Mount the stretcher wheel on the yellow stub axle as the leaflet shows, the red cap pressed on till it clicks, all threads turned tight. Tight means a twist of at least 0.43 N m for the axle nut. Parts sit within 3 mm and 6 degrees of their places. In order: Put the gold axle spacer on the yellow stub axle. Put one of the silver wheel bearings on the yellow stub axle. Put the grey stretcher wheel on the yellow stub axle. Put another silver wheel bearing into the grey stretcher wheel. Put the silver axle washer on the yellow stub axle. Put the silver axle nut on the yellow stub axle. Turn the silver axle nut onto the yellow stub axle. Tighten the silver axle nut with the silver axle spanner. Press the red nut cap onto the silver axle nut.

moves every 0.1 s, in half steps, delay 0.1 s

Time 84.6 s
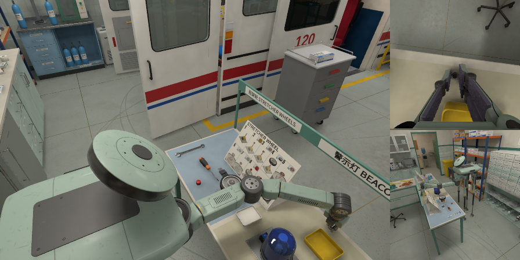C539 R662769405524596516557500418016e558711414

R449436511500496500500
R423440520500496500500
R405448525499494502500
R394458528499494502500
R394462528499494502500
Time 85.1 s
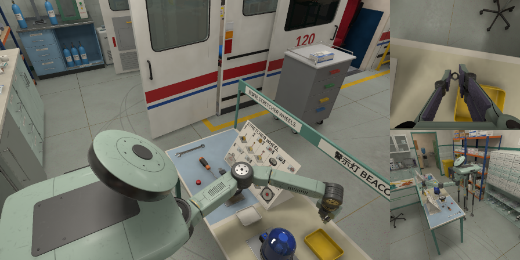C539 R647754409525595518559500420016e548702429

R392466531499494502500
R393468533499494502500
R391472535499494502500e415484556
R390474537501494502500e409490553
R392476539501494502500
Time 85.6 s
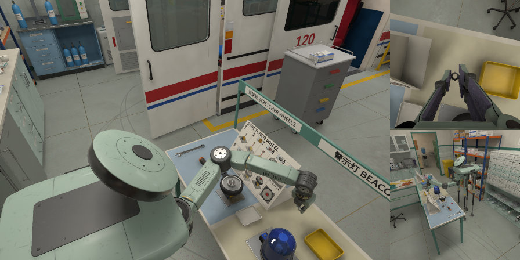C539 R620745417524595519563500423016e526696446

R392476539499494502500
R391478541499494502500
R393480543499494502500
R393480543501494502500
R393482543501494502500
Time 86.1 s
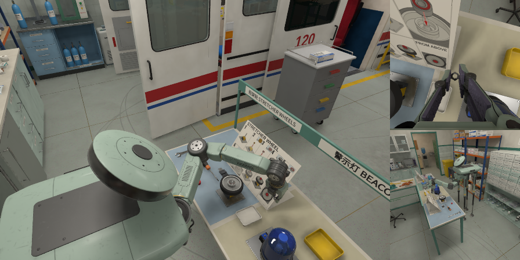C539 R592739427523595520567500426016e499694457

R394484547501494502500
R393484549499494502500
R395486549499494502500
R397488548499494502500e389524494
R396490552501494502500
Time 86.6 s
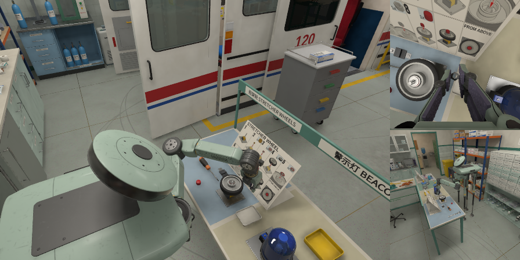C539 R565735439521595521571500429016e470695459

R402494551501494502500
R422498541
R449502528
R477502514500498500500
hold
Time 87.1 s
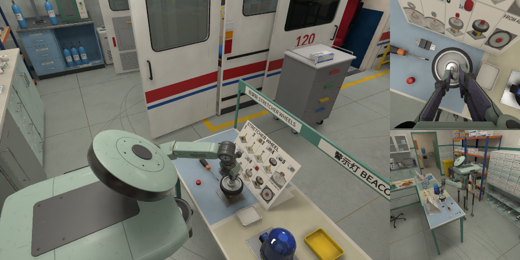C539 R543734450520595522573500432016e447701455

hold
hold
R506502509
R513504517
R515508517
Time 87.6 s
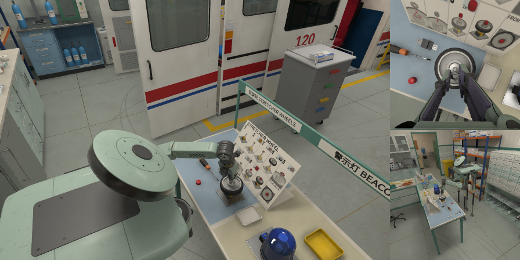C539 R543734451520595522574500433016e446701455

R511510511
R505514505
R502516501
R500518500
R500516500
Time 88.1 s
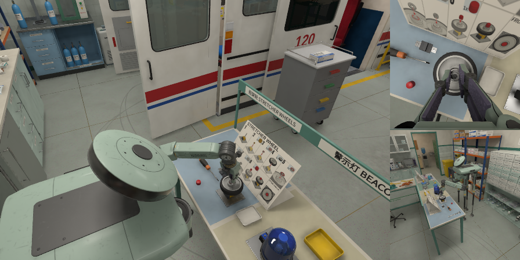C539 R545738454520595522574500433016e447703456

R500510500
R500504500500500500510
R500502500500500500508
hold
hold
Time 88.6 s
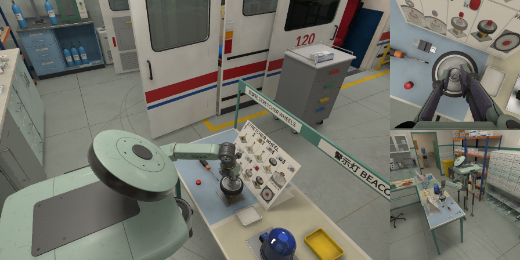C539 R545739454520595522574500432024e447704456

hold
R500500500497500503500
R500502500492500508500
R500504500485500514500
R499504498480500518500e526478505
R499504498478500520500e527460501
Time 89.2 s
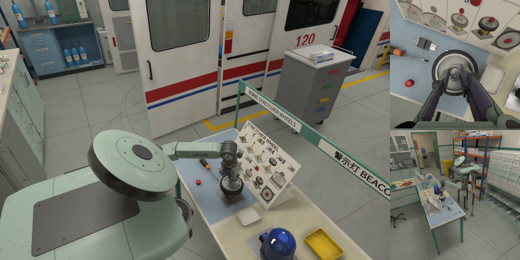C539 R545740453515597517574500433024e450703457

R500502500478500520500
R500502500483500515500e525476502
R500502500490500509500e512480499
R498500499495500505500
hold
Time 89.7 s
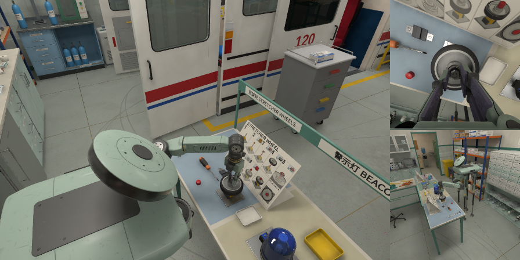C539 R545741453501600501574500432024e456696457

hold
hold
R500500500500462500500
R501502502500422500500
R501500502500404500500
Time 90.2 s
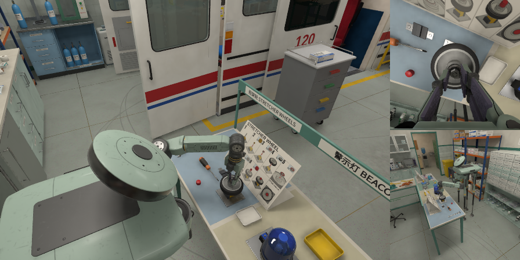C539 R545740453499600500579500439024e456694457

R500500500501402498500
R500500500502402499500
R500500500500408500500
R500498500500440500500
hold
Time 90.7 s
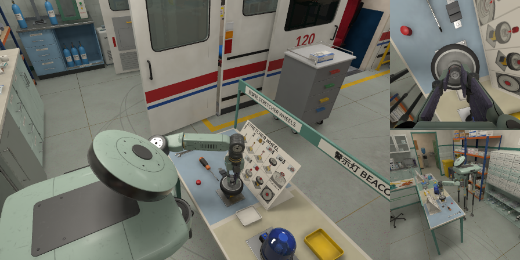C539 R545741453500600500598500520024e455685453

R500500500
hold
R500500500500500500487
hold
hold
hold
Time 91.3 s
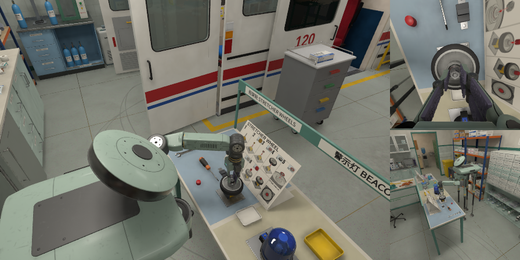C539 R545740453500600500595500530019e455684453

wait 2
R500502500
R500504500
R500506500500526500500
R500506500500568500500
R500506500498600501500
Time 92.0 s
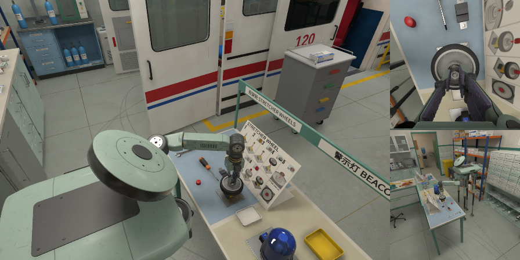C539 R545740453500600500597500524016e455684453

R500506500498616501500
R500506500500618500500
R500506500500614500500
R500506500500616500500e500522506
R500506500500616500500e499510502
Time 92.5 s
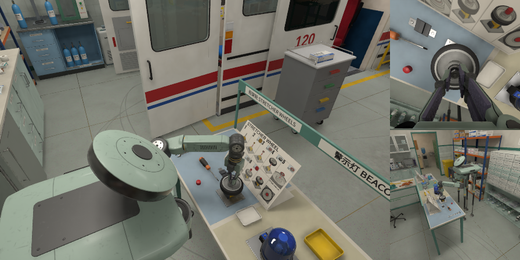C539 R545741453500600500575500434016e456694457

R500506500500618500500
R500506500501616502500e498502501
R500506500501614502500
R500506500501616502500e499492498
R500506500498618501500e498496499
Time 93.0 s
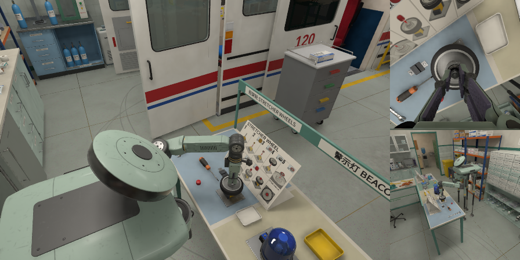C539 R545741453500600501483501402016e456695457

R500504500500616500500
R500504500500614500500e500502500
R500504500501614502500
R500504500501616502500e501504502
R500504500500616500500e502498499
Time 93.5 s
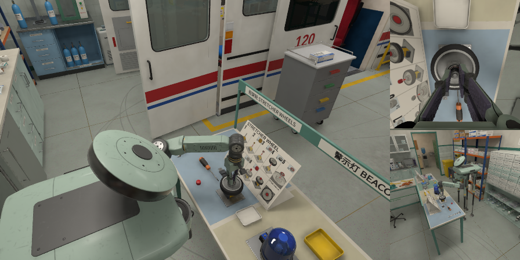C539 R545741453500600500407500464016e456696457

R500504500500616500500e498502501
R500504500500616500500e499494498
R500504500500618500500
R500504500500618500500e503520505
R500504500501614502500
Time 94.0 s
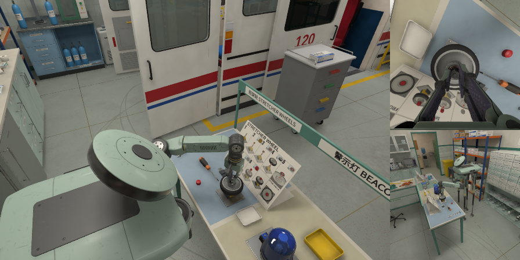C539 R545741453501600500422500563016e456696457

R500504500501616502500
R500504500500590500500
R500504500500544500500
R500504500500514500500
hold
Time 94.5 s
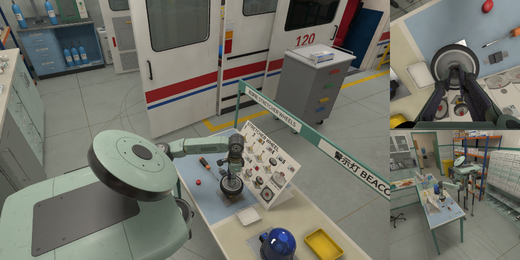C539 R545741453500600500492500600016e458702459

hold
R500504500500498500510
R500504500500490500508
R500502500500452500500
R500498500500414500500
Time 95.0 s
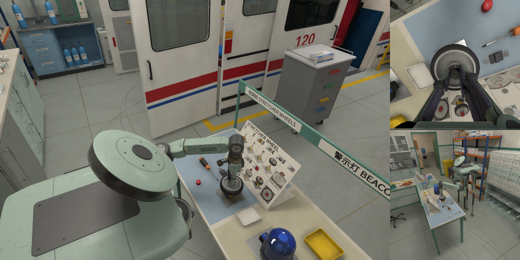C539 R545741453500600500491500600024e458702459

R500498500500394500500
R500500500500388500500e491464490
R500500500500388500500
R500500500500390500500
R500500500499390498500
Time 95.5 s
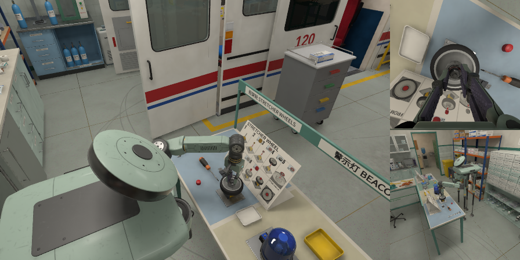C539 R545741453500600500416500555025e456694457

R500500500499390498500e492458484
R500500500500390500500
R500500500500390500500e498486494
R500500500500388500500
R500500500499388498500e498502501
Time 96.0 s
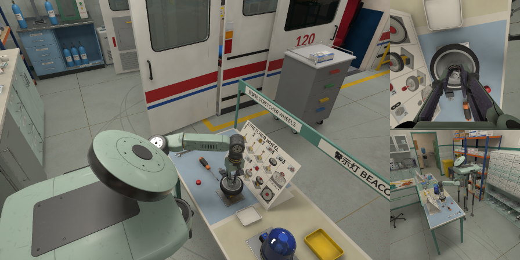C539 R545741453500600500408500460025e455686454

R500498500500388500500e498500501
R500500500500388500500e500498500
R500500500500390500500e500502500
R500500500500388500500e498502501
R500500500500386500500e499508502
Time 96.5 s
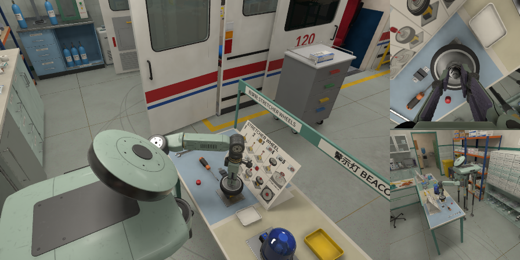C539 R545741453500600500484500401025e455685454

R500500500500390500500
R500500500500390500500e501504502
R500500500500390500500e500498500
R500502500500388500500e499510504
R500500500500388500500e500500500
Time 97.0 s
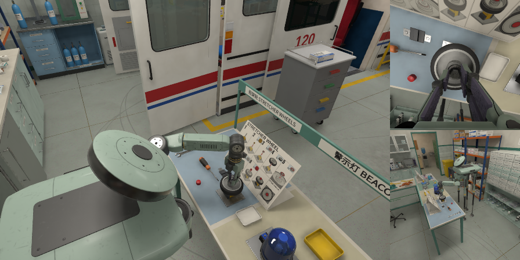C539 R545741453500600500574500433025e455686454

R500500500500388500500e501504502
R500500500500386500500e499496498
R500500500500390500500e499496498
R500500500500394500500e500502500
R500500500500434500500
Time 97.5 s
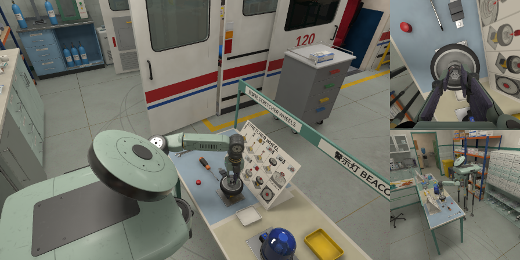C539 R545741453500600500596500528025e455685453

R500500500500472500487
hold
R500500500500504500500
R500500500500544500500e503522510
R500500500500586500500
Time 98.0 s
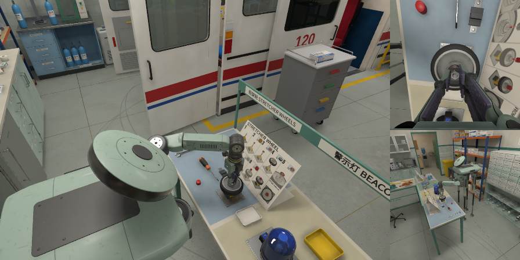C539 R545741453500600500584500555017e455685453

R500500500500608500500
R500500500500610500500
R500500500500610500500
R500500500500612500500e501512504
R500500500500612500500
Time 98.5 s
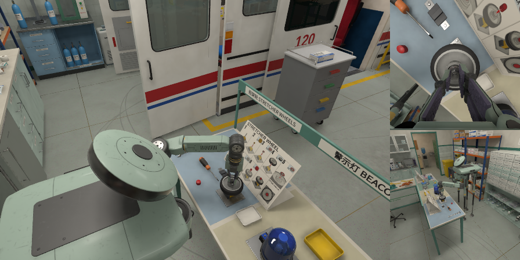C539 R545741453500600500595500470016e456695457

R500500500500610500500e501506502
R500500500500614500500e499494498
R500500500500614500500
R500500500500614500500e500500500
R500500500500610500500e499496498
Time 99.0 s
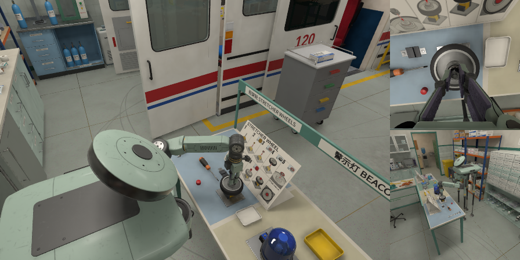C539 R545741453500600500524500403016e456696457

R500500500500614500500
R500500500500614500500e498496499
R500500500500612500500
R500500500500612500500e499492498
R500498500500614500500e498496499
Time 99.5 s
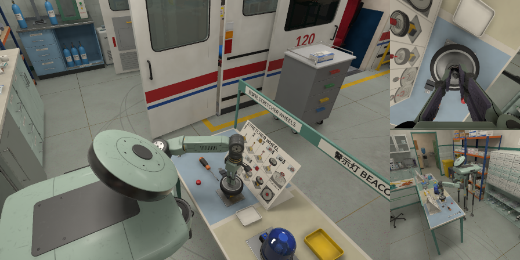C539 R545741453500600500432500427016e456696457

R500498500500612500500
R500498500500612500500e498496499
R500498500500612500500
R500498500502614499500e500500500
R500498500500612500500e498494499
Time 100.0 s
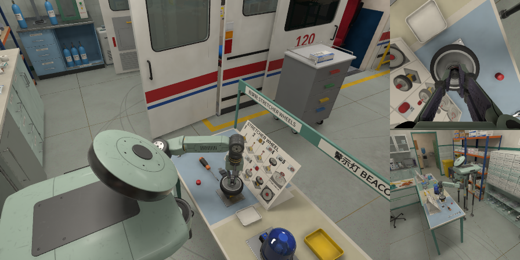C539 R545741453500600500402500519016e456696457

R500498500500612500500
R500498500500614500500
R500498500500612500500e506532509
R500498500500604500500
R500498500500568500500
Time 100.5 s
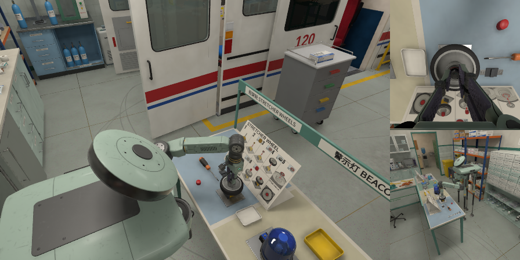C539 R545741453500600500464500593016e457700458

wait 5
R500496500
hold
hold
R500496500500500500510
R500496500500490500508
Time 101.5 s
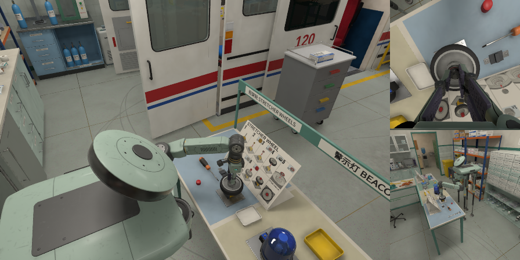C539 R545741453500600500493500600016e458702459

R500496500500454500500
R500500500500414500500
R500502500500392500500e489466490
R500500500499390498500
R500500500499388498500
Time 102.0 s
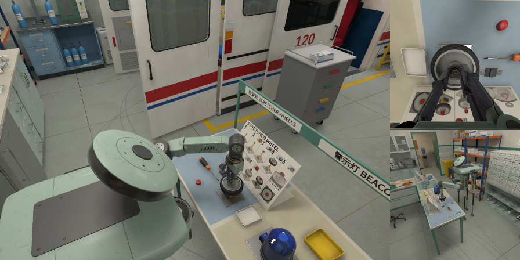C539 R545741453500600500445500584025e457697458

R500500500500390500500
R500500500500390500500e494458485
R500500500500388500500
R498500501500388500500
R500500500500390500500e497492497
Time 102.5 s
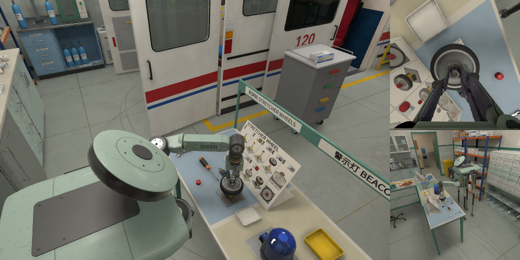C539 R545741453500600500400500498025e455687454

R500500500499390498500
R500500500499390498500e499506502
R500498500500390500500e500500500
R502500499500390500500e501508504
R500500500500390500500e500500500
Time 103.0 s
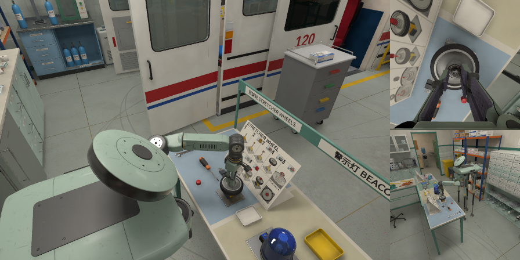C539 R545741453500600500447500415025e455685453

R500500500500388500500e498502501
R498500501500388500500e499496498
R500500500500388500500e501504502
R500500500500390500500e501504502
R499500498500388500500e500500500
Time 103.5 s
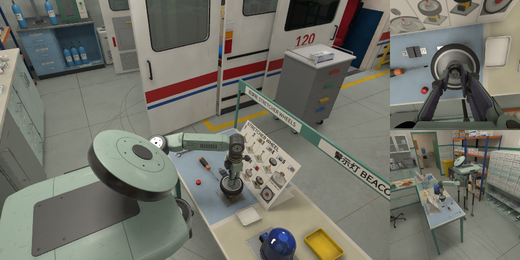C539 R545741453500600500543500410025e455685454

R500500500500390500500e500500500
R500500500500388500500e500498500
R500500500500390500500e501506502
R500500500500388500500
R500500500500388500500e501504502
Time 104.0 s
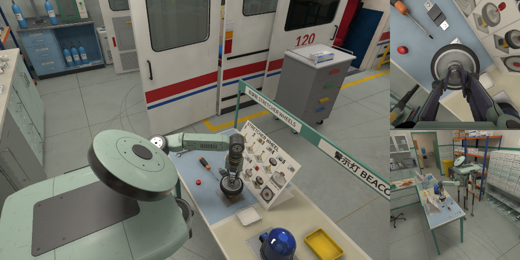C539 R545741453500600500599500487025e455686454

R500498500500394500500e500500500
R500500500500434500500
R500500500500472500487
R500500500500492500500
R500500500500504500500
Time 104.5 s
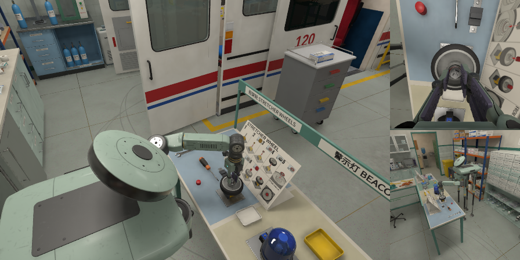C539 R545741453500600500584500555024e455685453

R500500500500544500500
R500500500500586500500
R500500500500608500500
R500500500500614500500
R500500500500610500500e506542515
